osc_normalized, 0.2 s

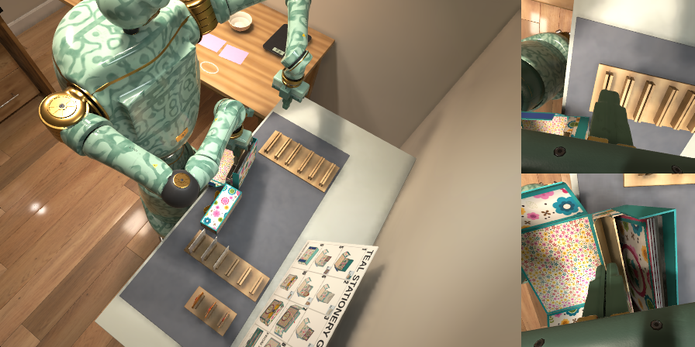R 334 66 912, 11 2 -99, 98 18 12, 0. L 389 283 996, -1 0 -100, 100 0 -1, 0. Base. Camera 667 -402 1875, -20 41 -89, 83 55 7

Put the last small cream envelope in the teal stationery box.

[-0.011, -0.001, 0.010, 0.000, 0.000, 0.000, 0.73, 0.000, 0.000, 0.000, 0.000, 0.000, 0.000, 1.00, 0.000, 0.000, 0.000]
